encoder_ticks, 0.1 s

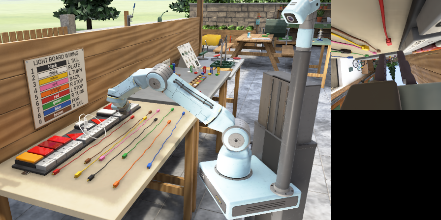R joints 27 51 -25 76 -49 64 -96, 450 -515 893, -41 -58 -70, 82 -58 -1, 22. Torso joints 426. Base. Camera 631 1047 1460, -23 -91 -33, -97 24 0
2355,2628,1760,2907,1488,2777,951,22,426,0,0,2048

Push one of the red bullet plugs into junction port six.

2358,2630,1760,2906,1489,2774,951,22,426,0,0,2048
